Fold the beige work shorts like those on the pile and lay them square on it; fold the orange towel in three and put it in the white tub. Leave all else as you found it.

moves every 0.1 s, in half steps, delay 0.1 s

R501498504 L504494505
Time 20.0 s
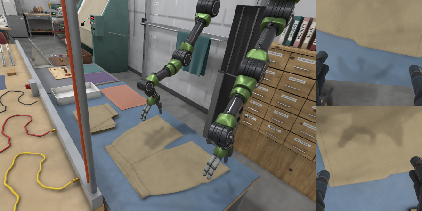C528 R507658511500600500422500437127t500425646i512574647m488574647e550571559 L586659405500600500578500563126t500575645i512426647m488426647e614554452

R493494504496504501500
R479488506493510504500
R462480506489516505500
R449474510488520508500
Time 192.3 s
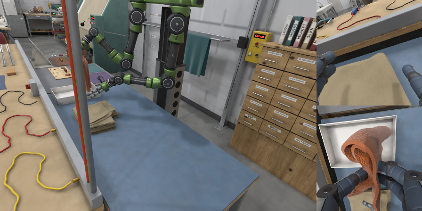C528 R360610622489599491578514561008t500490645i512514645m488515645e445613644 L396646543428538442455539580109t500564645i512438647m488438647e531615560

R510530506
R515528508
R517526510
R520526511
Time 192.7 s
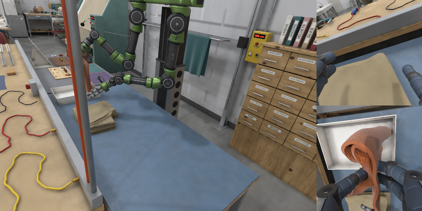C528 R361615623489599491578514561008t500490645i512514645m488515645e449614644 L396646543428538442455539580109t500564645i512438647m488438647e531615560

R518524512
R518526512
R513526509
R507528504
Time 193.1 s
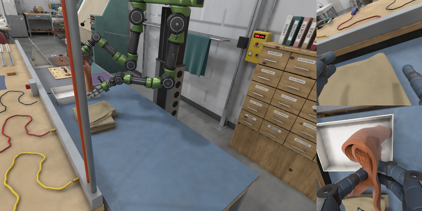C528 R364619625489599491578514561008t500490645i512514645m488515645e455614645 L396646543428538442455539580109t500564645i512438647m488438647e531615560

R502530499
R499530496
R496530493
R491532490
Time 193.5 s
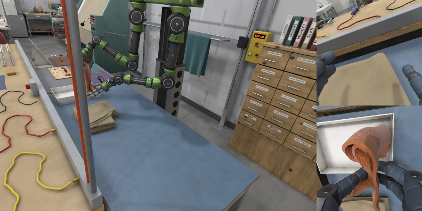C528 R364624625489599491578514561008t500490645i512514645m488515645e458615645 L396646543428538442455539580109t500564645i512438647m488438647e531615560

R489534489
R484536486
R478538481
R470542475
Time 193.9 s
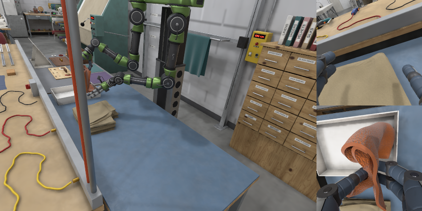C528 R361630623489599491578514561008t500490645i512514645m488515645e459615645 L396646543428538442455539580109t500564645i512438647m488438647e531615560

R462544469
R460546468
R457544466
R460544468
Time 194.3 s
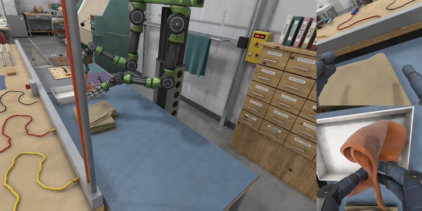C528 R355638618489599491578514561008t500490645i512514645m488515645e456614644 L396646543428538442455539580109t500564645i512438647m488438647e531615560

R462544469
R464544468
R464546468
R465546470
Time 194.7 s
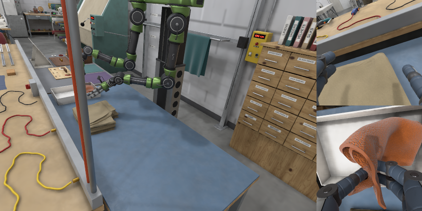C528 R348645613490599491578514561008t500490645i512514645m488515645e451614643 L396646543428538442455539580109t500564645i512438647m488438647e531615560

R467544470
R467544472
R467542472
R468540474
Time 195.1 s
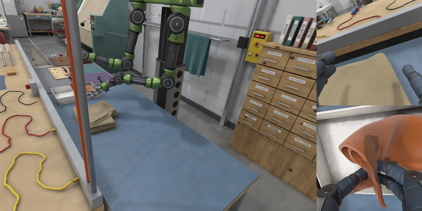C528 R342653608489599491578514561008t500490645i512514645m488515645e446613642 L396646543428538442455539580109t500564645i512438647m488438647e531615560

R470538473
R470538473
R470538473
R470536475
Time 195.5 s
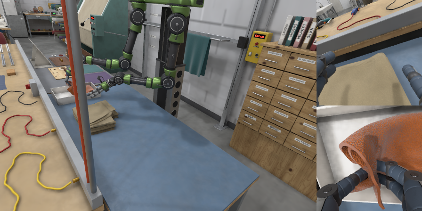C528 R337660604489599491578514561008t500490645i512514645m488515645e441612640 L396646543428538442455539580109t500564645i512438647m488438647e531615560

R471536477
R473532478
R476530480
R478526481
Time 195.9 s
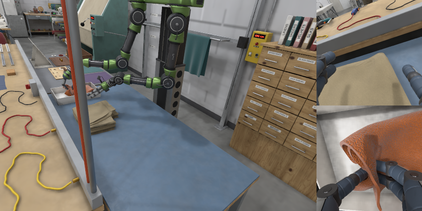C528 R332666600489599491578514561008t500490645i512514645m488515645e436610638 L396646543428538442455539580109t500564645i512438647m488438647e531615560

R481524483
R483520482
R483520484499502502500
R483518484
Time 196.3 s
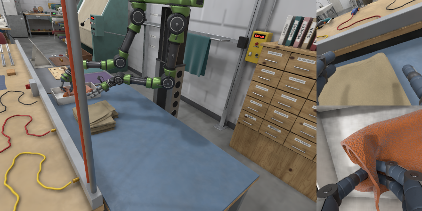C528 R328670597489599491578514561008t500490645i512514645m488515645e432608636 L396646543428538442455539580109t500564645i512438647m488438647e531615560

R484518486
R486516487
R486514487499500502500
R489512489
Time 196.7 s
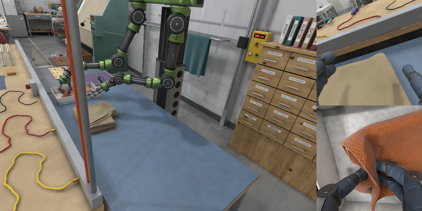C528 R325673595489599491578515560008t500490645i512514645m488515645e428607635 L396646543428538442455539580109t500564645i512438647m488438647e531615560

R491510490
R494506493
hold
hold
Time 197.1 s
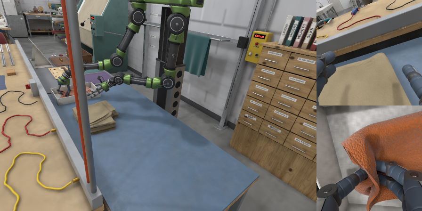C528 R323675593488599490578515560008t500490645i512514645m488515645e426606634 L396646543428538442455539580109t500564645i512438647m488438647e531615560

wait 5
R500498500
hold
hold
hold
Rt500523487i500484494m500484494
R501498498t500513493i500492497m500492497
Rt500492499i500507500m500507500
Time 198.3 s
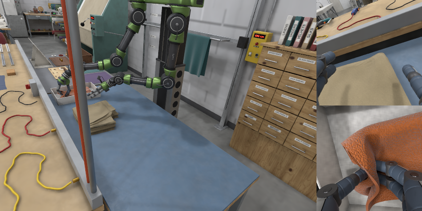C528 R323675593488599490578515560008t500490645i512514645m488515645e425605633 L396646543428538442455539580109t500564645i512438647m488438647e531615560

R499498498t500478500i500517501m500517501
R499498498t500476500i500519501m500518501
Rt500479500i500518501m500514501
R499496498t500492501i500513501m500510501
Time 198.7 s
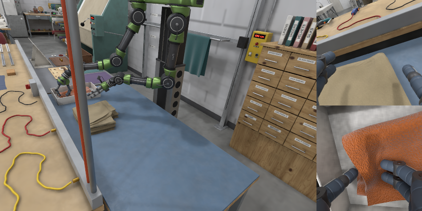C528 R323675593488599490578515560043t500470645i512529646m488529646e425605633 L396646543428538442455539580109t500564645i512438647m488438647e531615560

R501496498498500501500i500510501m500507501
R499496498t500502500
R499496498499500502500i500504500
Rt500501500i500501500m500502500
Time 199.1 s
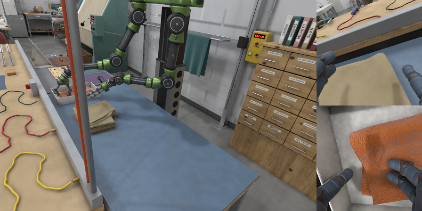C528 R322675592488599490578516560055t500465646i512538647m488536647e424605633 L396646543428538442455539580109t500564645i512438647m488438647e531615560

R501496498m500501500
Ri500498500m500500499
R499494498499500502500i500497500m500499500
R499492498i500496500m500498500
R499488498497500503500i500496500m500498500
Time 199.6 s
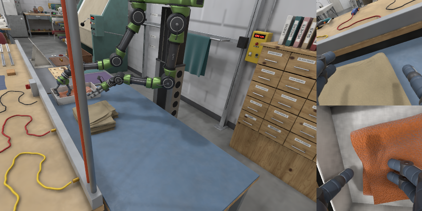C528 R322674592487599489578517560054t500466646i512537647m488536646e424605633 L396646543428538442455539580109t500564645i512438647m488438647e531615560

R499484498497500503500m500498500
R500478500497500505500i500497500m500498500
R500474500497500505500
R502468499495500505500i500499500
